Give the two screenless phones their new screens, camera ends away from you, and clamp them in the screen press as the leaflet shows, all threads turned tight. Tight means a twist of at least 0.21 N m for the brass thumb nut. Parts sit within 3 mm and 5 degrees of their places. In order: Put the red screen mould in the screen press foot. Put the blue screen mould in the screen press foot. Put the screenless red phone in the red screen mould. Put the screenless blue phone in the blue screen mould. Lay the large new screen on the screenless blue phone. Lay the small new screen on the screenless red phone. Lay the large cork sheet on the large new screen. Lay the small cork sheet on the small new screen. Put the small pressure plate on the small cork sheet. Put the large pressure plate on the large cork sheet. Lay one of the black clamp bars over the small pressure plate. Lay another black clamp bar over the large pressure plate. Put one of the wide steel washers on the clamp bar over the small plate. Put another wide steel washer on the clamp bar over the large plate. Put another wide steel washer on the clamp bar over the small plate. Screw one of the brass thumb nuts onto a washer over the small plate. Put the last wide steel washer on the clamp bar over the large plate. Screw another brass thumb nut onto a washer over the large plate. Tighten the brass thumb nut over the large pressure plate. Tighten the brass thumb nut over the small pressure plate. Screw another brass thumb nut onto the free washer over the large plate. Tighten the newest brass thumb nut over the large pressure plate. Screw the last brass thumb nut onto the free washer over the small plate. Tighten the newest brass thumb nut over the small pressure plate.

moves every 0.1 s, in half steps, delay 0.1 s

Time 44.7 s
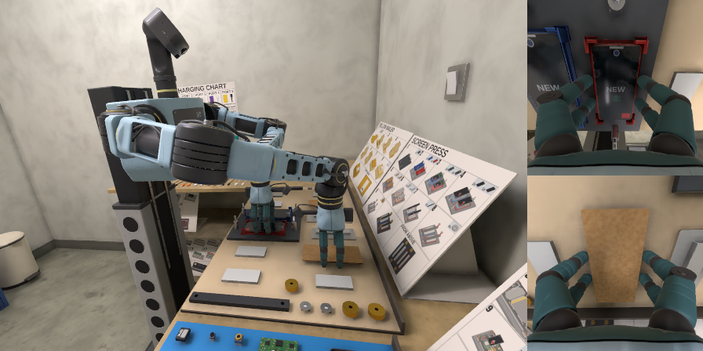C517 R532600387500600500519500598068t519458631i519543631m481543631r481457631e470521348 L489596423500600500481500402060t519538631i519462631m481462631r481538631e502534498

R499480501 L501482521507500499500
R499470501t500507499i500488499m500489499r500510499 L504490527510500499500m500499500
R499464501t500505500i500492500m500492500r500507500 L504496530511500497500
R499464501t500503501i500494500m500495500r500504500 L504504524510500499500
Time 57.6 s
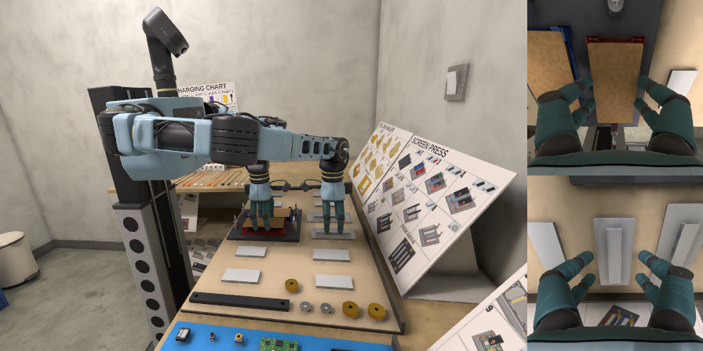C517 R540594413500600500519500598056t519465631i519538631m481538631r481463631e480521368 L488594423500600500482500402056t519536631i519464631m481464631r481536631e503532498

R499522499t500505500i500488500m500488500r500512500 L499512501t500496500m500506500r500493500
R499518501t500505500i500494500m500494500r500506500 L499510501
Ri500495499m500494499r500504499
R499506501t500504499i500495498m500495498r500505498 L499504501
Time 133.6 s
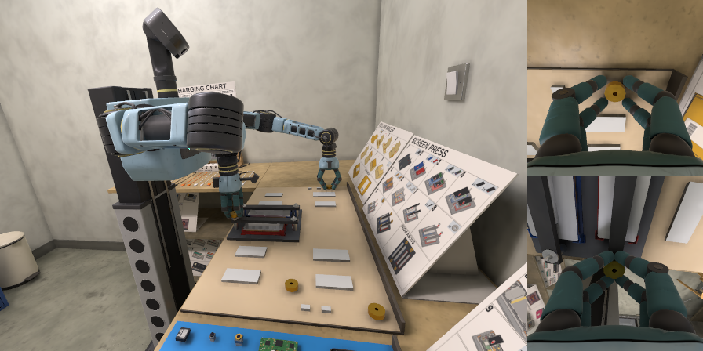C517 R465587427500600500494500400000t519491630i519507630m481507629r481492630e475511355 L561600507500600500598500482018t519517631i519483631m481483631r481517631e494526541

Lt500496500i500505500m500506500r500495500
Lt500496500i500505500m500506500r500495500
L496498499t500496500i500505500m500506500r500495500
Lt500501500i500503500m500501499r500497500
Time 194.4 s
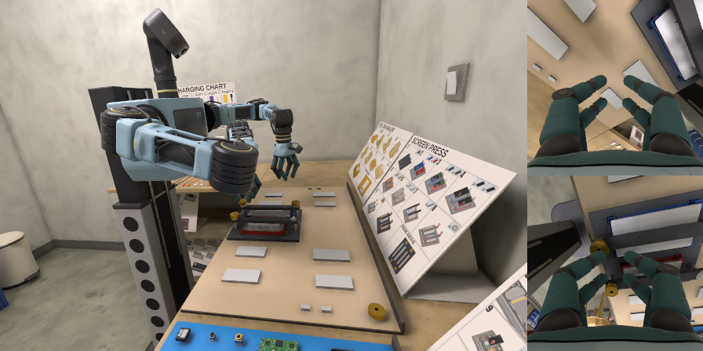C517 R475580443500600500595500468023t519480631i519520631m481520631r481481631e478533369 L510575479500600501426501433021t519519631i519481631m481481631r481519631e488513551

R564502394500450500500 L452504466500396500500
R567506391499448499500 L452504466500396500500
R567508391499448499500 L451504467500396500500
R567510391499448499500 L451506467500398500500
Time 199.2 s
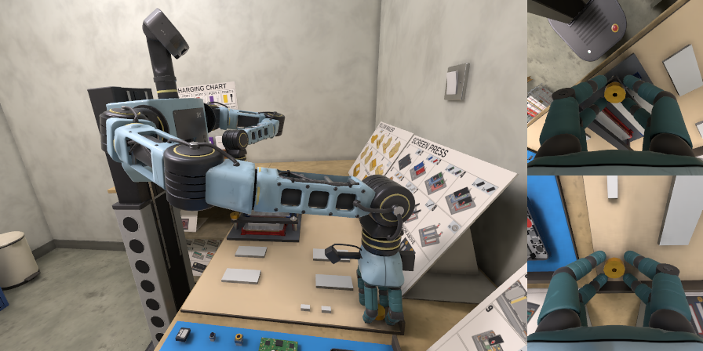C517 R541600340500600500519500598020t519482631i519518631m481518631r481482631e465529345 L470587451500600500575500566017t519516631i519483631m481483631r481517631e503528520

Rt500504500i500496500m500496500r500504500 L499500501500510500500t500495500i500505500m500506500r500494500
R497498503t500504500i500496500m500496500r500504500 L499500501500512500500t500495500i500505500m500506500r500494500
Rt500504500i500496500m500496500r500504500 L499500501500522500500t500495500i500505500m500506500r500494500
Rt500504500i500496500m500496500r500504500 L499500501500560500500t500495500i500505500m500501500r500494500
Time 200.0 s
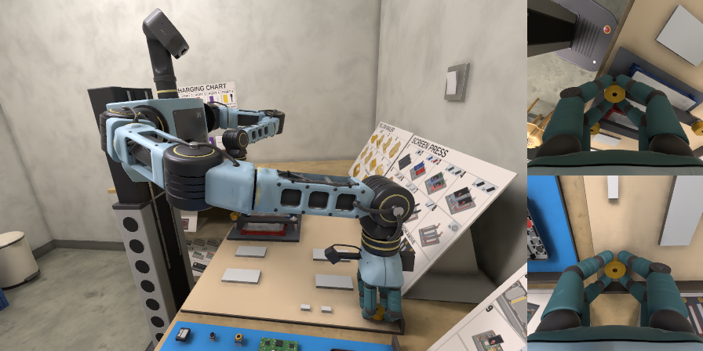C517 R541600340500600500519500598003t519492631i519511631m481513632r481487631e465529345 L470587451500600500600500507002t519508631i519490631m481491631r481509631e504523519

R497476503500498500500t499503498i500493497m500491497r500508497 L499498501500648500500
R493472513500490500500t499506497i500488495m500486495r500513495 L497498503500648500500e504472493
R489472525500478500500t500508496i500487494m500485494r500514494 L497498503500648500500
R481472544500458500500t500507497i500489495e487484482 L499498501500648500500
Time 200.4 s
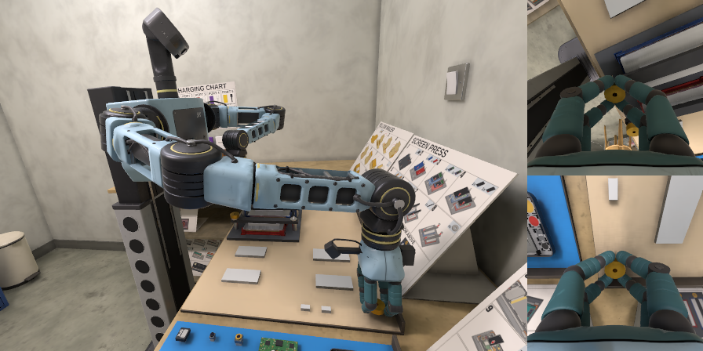C517 R541597341500600500517500598000t519493630i519509630m481510631r481490631e465528344 L470587451499600500577501436000t519507630i519491631m481492630r481508631e504520518

R476474564500442500500i500489495 L500498503500648500500
R467474580500424500500 L500498503499648499500
R464476595500412500500 L500498503499646499500e503474494
R463478602501404501500 L500498503500646500500
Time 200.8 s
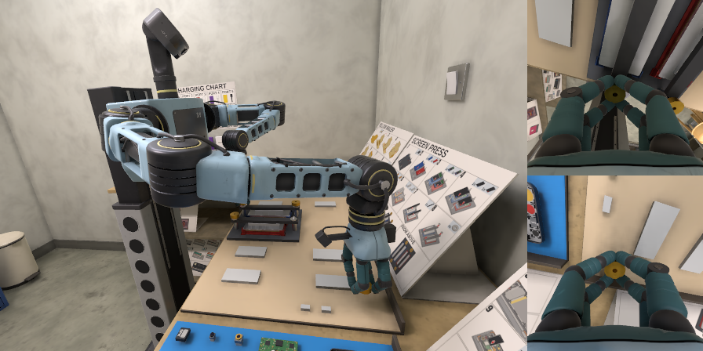C517 R537592350500600500487500599000t519494630i519508630m481508630r481490630e462525340 L469587451500600501499501400000t520507630i519491630m481493630r481508631e505516517

R461478603500402503500 L499498501500648500500
R460480604500400503500 L499498501500648500500
R460480604500400500500e507490504 L499498501500648500500
R460482604501400501500 L499498501500648500500
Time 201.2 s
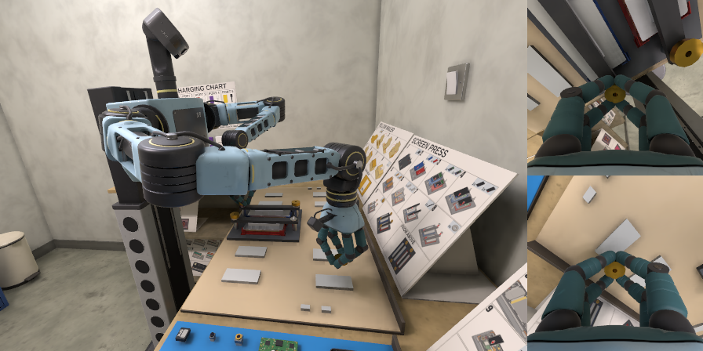C517 R531589367500600499435500576000t519494630i519507630m481508630r481490630e460525339 L470587451500600501423501437000t520507630i519491630m481493630r481508631e505512515

R460482604501402501500 L499498501500648500500
R460484604501402501500 L499498501500648500500e499476496
R460484602500402500500 L499498501500648500500
R460486602500402500500 L499498501500648500500
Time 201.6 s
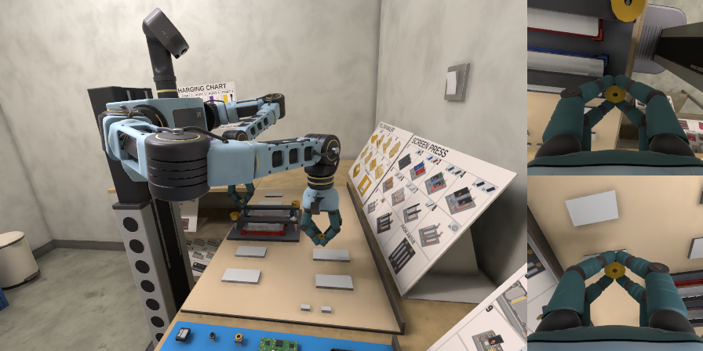C517 R524586385500600499404500527000t519494630i519507630m481508630r481490630e463523340 L470587451501600500402501519000t520507630i519491630m481493630r481508631e505509514

R460486602501402501500e530492530 L499498501500648500500
R460488604501402501500 L499498501500646500500
R460490602501404501500 L499498501500646500500e497482494
R464494592500414500500 L499498501500648500500
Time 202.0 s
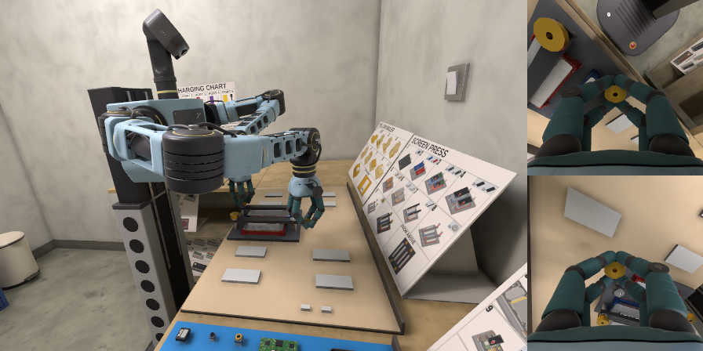C517 R518584402500600499405500469000t519494630i519507630m481508630r481490630e467523345 L470587451501600500452501588000t520507630i519491630m481494630r481508631e505506513

R470496578500426500500 L499498501500640500500
R477498556503444500500 L499498501500600500500
R484500541503462500500
R490500521501480501500
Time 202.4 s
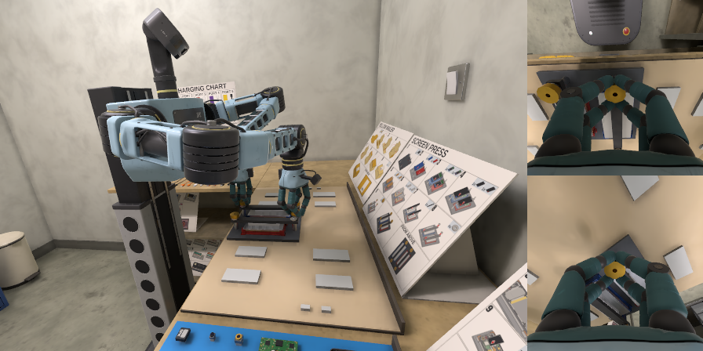C517 R512583416500600499430499429000t519494630i519507630m481508630r481490630e472522352 L470587451500600499530501596000t520506630i519491631m481494630r481507631e505503513

R496498510500492500500
R497498503
hold
hold
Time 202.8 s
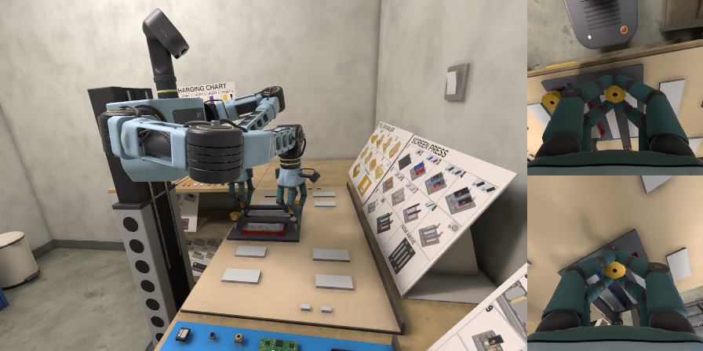C517 R511583419500600500436500423000t519494630i519507630m481508630r481490630e473522353 L470587451500600499536501593000t520506630i519491631m481494630r481507631e505503513

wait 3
R500500500
L497498503
hold
hold
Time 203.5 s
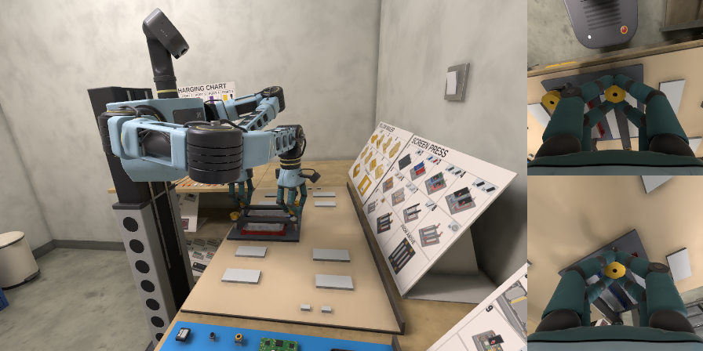C517 R512584419500600500436500423000t519494630i519507630m481508630r481490630e473523353 L470587451500600499536501593000t520506630i519491631m481494630r481507631e505503513

hold
R497500500 L499498501500498500500t499497498i500510495m500509496r500490495
R497504500 L499498501500492500500t499502500i500503498m500501499r500498498
R500508500 L499498501500476500500t499508501i500496500m500493500r500506500
R500510500 L499498501500454500500t499509502i500493501m500490501r500509501
R500510500 L499498501500418500500t499509502i500493501m500490501r500509501
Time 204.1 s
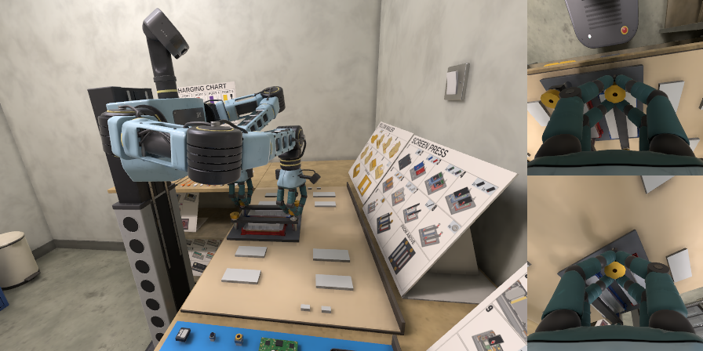C517 R512584419500600500436500423000t519494630i519507630m481508630r481490630e473523353 L470587451500600499532501595003t519509630i519490630m481491630r481509630e505503513

R497508500 L499500501500386500500t499505501i500494501e500510503
R497508500 L497500500500364500500t500502500i500497500m500497500r500503500
R497506500 L497500500500356500500i500499500m500501500r500500499
R499504501 L497500500500354500500t500499500i500501500m500501500r500499500
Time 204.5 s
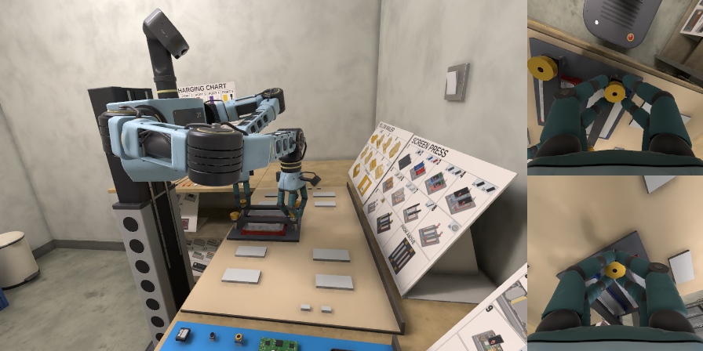C517 R512586419500600500436500423000t519494630i519507630m481508630r481490630e473524353 L470587451500600500474500597018t518517632i519483631m481482631r481517631e505504513

R499502501 L499500501500354500500
L499500501500354500500e500514503
L499498501500354500500
L497498500500354500500
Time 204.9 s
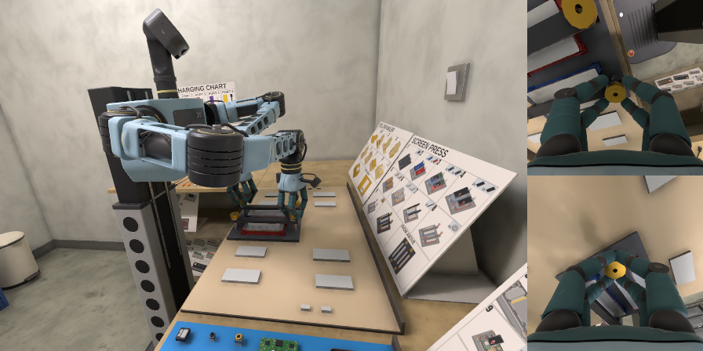C517 R512587419500600500436500423000t519494630i519508630m481508630r481491630e473524353 L470587451500600500405500532017t518516632i519483631m481483631r481516631e505508514

L497500500500354500500
L499500501500354500500
L499500501500354500500
L499500501500354500500
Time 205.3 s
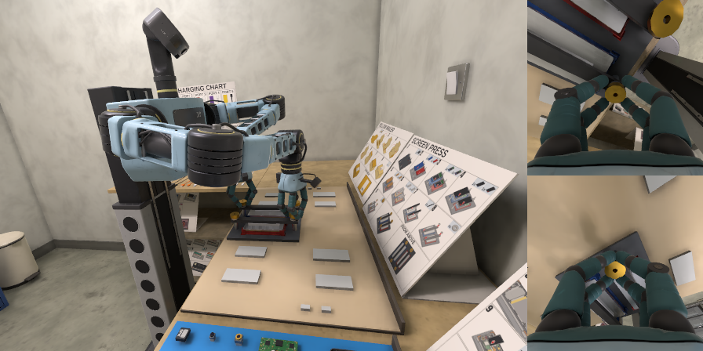C517 R512587419500600500436500423000t519494630i519508630m481508630r481491630e473524353 L470587451500600500409500458017t518516632i519484631m481483631r481516631e505511515

L497498500501356499500e500518503
L497500500501356499500
L497500500501354499500
L499500501500354500500
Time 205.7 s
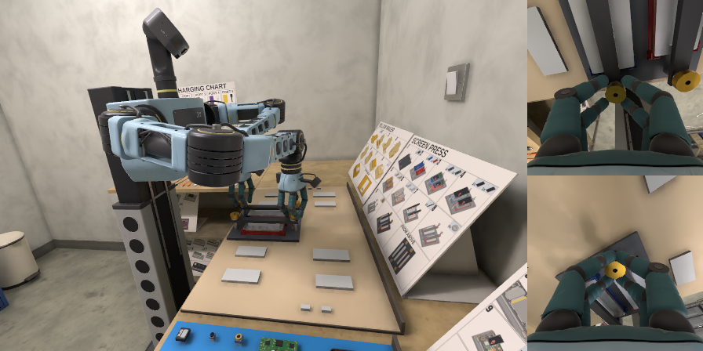C517 R512587419500600500436500423000t519494630i519508630m481508630r481491630e473524353 L470587451500600501483501401017t518516632i519484631m481483631r481516631e505516516

L499500501500354500500
L499498501500354500500e497518508
L499498501500354500500
L497500500500354500500
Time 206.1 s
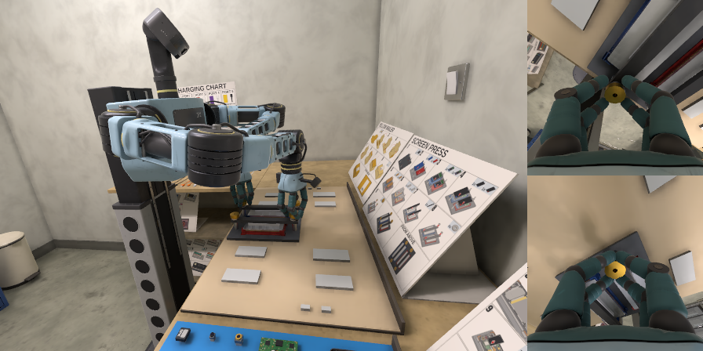C517 R512587419500600500436500423000t519494630i519508630m481508630r481491630e473524353 L470587451499600500556501417017t518516632i519484631m481483631r481516631e505519518

L497500500500354500500
L497500500501354499500
L499500501500354500500
L499500501500354500500e494524508
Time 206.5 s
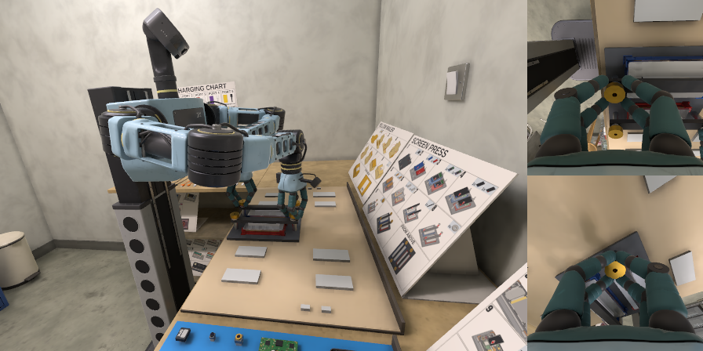C517 R512587419500600500436500423000t519494630i519508630m481508630r481491630e473524353 L470587451499600500599501489017t518516632i519484631m481483631r481516631e504523519

L499500501500362500500
L499498501500402500500
hold
L499500501500484500500
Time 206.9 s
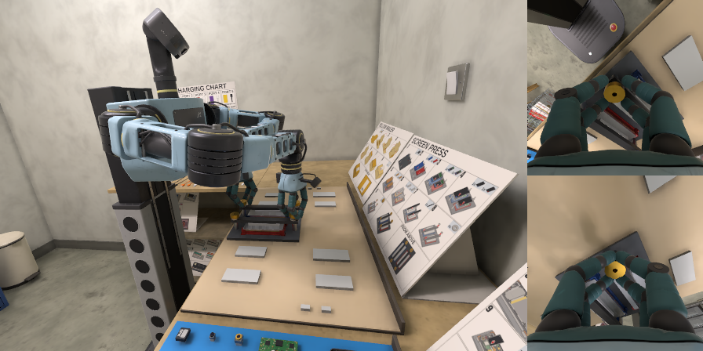C517 R512587419500600500436500423000t519494630i519508630m481508630r481491630e473524353 L470587451500600500577501564017t518516632i519484631m481483631r481516631e503527520

hold
L497500500
hold
R497500500499506499500 Lt500494500i500506500m500505500r500494500
R497500500499546499500 L499498501500504500500
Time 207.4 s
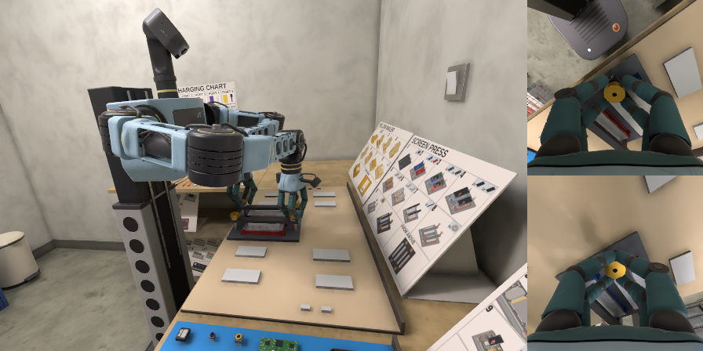C517 R512587419500600500436500423000t519494630i519508630m481508630r481491630e473524353 L470587451500600500572501569016t518516632i519484631m481483631r481516631e503528520

R499500501499590499500 L499500501500506500500t500494500i500506500m500505500r500494500
R499500501500624500500 L499500499500508500500t500494500i500506500m500505500r500494500
R499500501500636500500e500510503 L499500499500510500500t500494500i500501500m500505500r500494500
R499500501500640500500 L499498499501512499500t500494499m500506499r500499499
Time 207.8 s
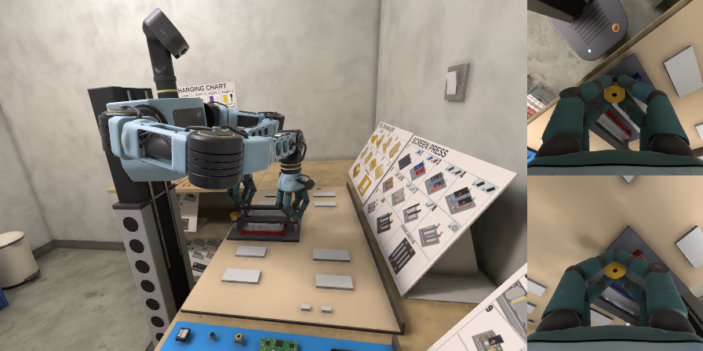C517 R512587419500600499411500455000t519494630i519508630m481508630r481491630e473525354 L470587451499600500574501567005t519510632i519489632m481488631r481510632e503528520

R499500501500640500500 L499500501499522499500m500506500r500500499
R499500501500642500500 L497500500499560499500i500505498m500503498r500495498
R499498501500642500500 L497500500499602499500t500493496i500510496m500508496r500489496
R499500501500642500500e499510501 L497500500500634500500t499490495i500515494m500512494r500485494e507470493
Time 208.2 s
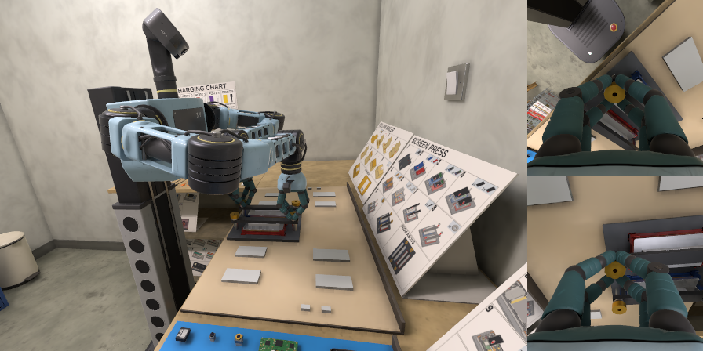C517 R512587419500600500407500536000t519494630i519508630m481508630r481491630e472527354 L470587451500600499583500555003t519507632i519488632m481491632r481510632e503527520

R499500501500640500500 L497500500500644500500t499490495i500516493m500513494r500484493
R499500501500640500500 L499498501500648500500
R499500501500640500500 L499498501500648500500
R499500501500640500500 L499498501500648500500
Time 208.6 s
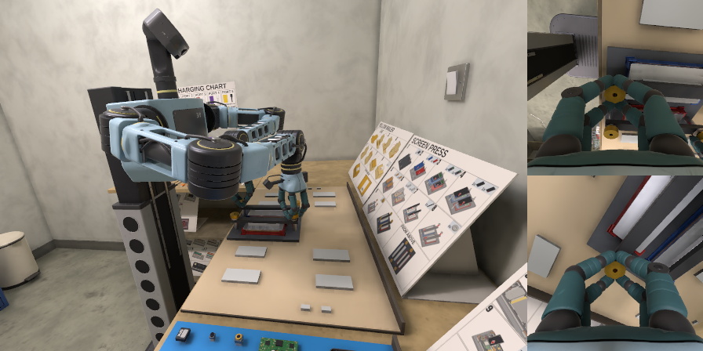C517 R512587419500600500465500593000t519494630i519508630m481508630r481491630e472530354 L470587451499600500597500477000t520505630i519491631m481494630r481505630e504522519

R499500501500640500500 L499498501499648499500e503472494
R499500501500640500500 L499498501499648499500
R499500501500640500500e497512503 L499498501499648499500
R497500500500642500500 L500498500500648500500
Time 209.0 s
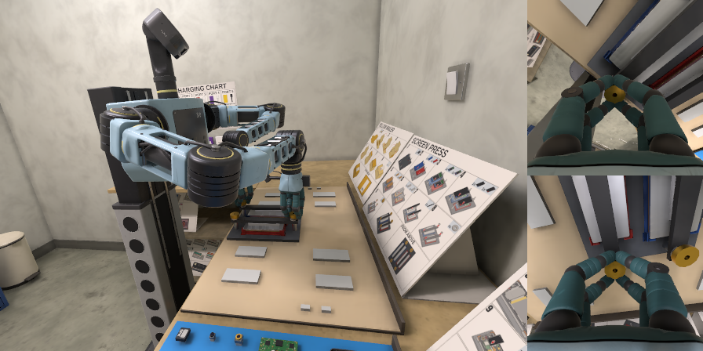C517 R512587419500600500545500589000t519494630i519508630m481508630r481491630e471533354 L469587451499600500544500410000t520504630i519491631m481494630r481505630e505518517

R497500500500642500500 L500498500500650500500
R497500500500640500500 L500498500500650500500
R499500501500640500500 L500498500499648499500e500472492
R497500500500640500500 L500498500499648499500
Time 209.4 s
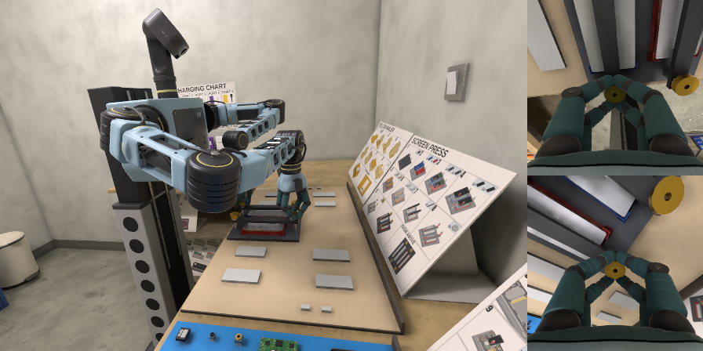C517 R512587419500600500597500526000t519494630i519508630m481508630r481491630e470536354 L469588451499600500459500409000t520504630i519491631m481494630r481505630e505514516

R497500500500640500500e496516504 L500498500499648499500
R497500500500640500500 L500498500500648500500
R497500500500640500500 L500498500500648500500
R497500500500642500500 L500498500500648500500
